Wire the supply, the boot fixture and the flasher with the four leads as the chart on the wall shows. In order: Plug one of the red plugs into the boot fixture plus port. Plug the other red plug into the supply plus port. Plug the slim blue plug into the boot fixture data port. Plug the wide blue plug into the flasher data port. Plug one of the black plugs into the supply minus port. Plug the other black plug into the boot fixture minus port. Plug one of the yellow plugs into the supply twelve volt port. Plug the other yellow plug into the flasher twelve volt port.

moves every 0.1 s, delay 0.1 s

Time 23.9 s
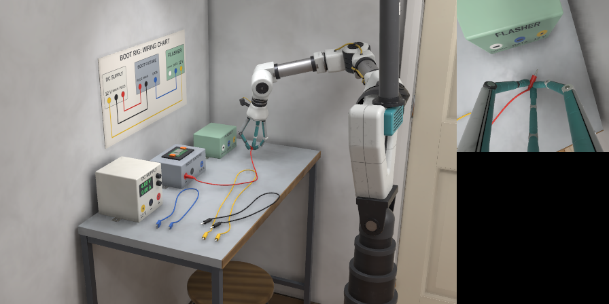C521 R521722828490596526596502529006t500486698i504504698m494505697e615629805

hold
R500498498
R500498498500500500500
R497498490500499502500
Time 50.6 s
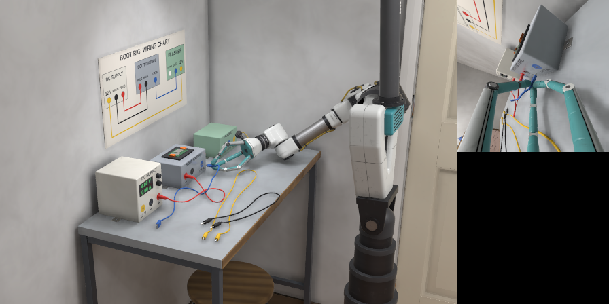C521 R484725783418521447521598507003t500489698i505504697m496504697e622667803

Re488479505
hold
hold
hold
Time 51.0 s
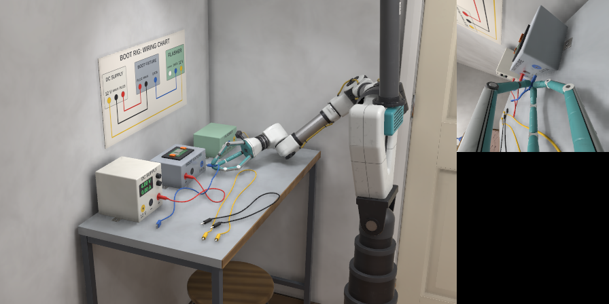C521 R484725783418522447521598508003t500489698i505504697m496504697e619660805

hold
R494498502500496502500
R489498504499492504500
R488498504
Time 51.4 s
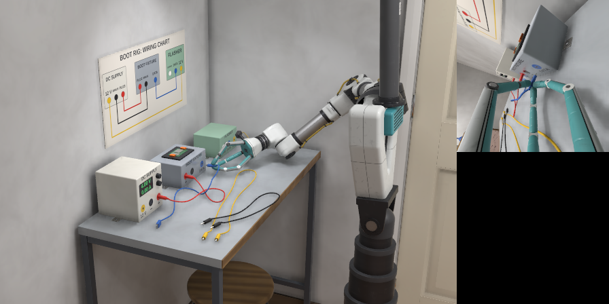C521 R484725783418521446520598508003t500489698i505504697m496504697e618660805

R491499502500495502500
R495498501
R496498501
R496499501t500512496
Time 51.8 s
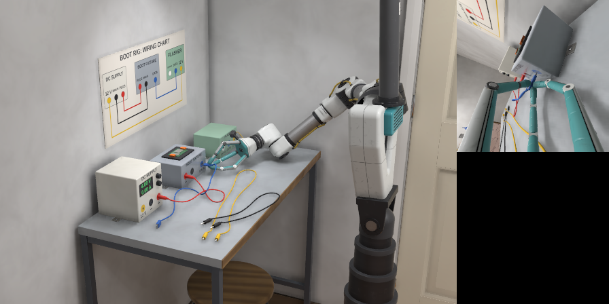C521 R480725784422518440517598509003t500489698i505504697m496504697e611662804

R496499501
Rt500513495i488492494m513491494
Rt500515494i486490493m515489493
Rt500517493i484489491m518488491
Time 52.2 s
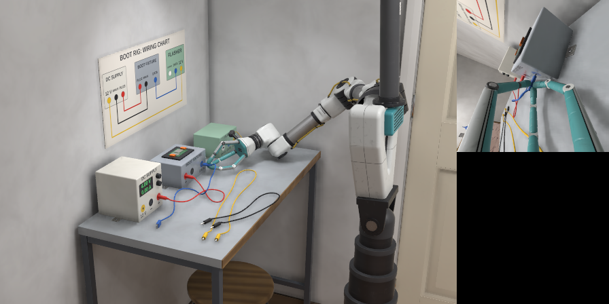C521 R479725785422518440516598509003t500489698i504504697m495504697e610662804

Rt500516494i484489492
hold
R498499500
R497499500t500519493i480487490m521485489
R496499500t500519492i480486489m522485488
R495499500t500520492
